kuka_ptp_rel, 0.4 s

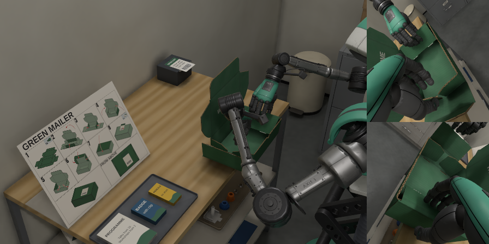R joints 40 40 -31 102 85 -82 -52, 463 -124 865, 0 8 -100, 3 100 8, 46, tips 15 17 125, 21 77 126, 4 78 125, -12 77 122, -28 79 109. L joints 49 48 -32 114 87 -87 -41, 442 143 949, 9 5 -99, -4 100 5, 24, tips 15 -27 124, 21 -66 125, 4 -66 125, -13 -67 121, -27 -68 109. Torso joints 234. Base. Camera -69 1288 1954, 43 -67 -60, -85 -53 -1

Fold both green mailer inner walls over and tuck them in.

R: PTP_REL {A1 0.00, A2 0.00, A3 0.01, A4 -0.06, A5 0.03, A6 0.00, A7 -0.06}
R: GRIP(44.3)
R: SET_middle({middle_x -0.2, middle_y -0.5, middle_z 1.0})
L: PTP_REL {A1 -12.68, A2 5.22, A3 12.74, A4 -8.64, A5 18.17, A6 4.07, A7 -16.73}
L: GRIP(34.8)
L: SET_thumb({thumb_x 0.0, thumb_y 5.1, thumb_z 0.0})
L: SET_index({index_x 0.0, index_y -6.2, index_z 0.1})
L: SET_middle({middle_x 0.0, middle_y -6.3, middle_z -0.1})
L: SET_ring({ring_x 0.0, ring_y -5.9, ring_z 0.1})
L: SET_little({little_x 0.1, little_y -6.0, little_z 0.1})
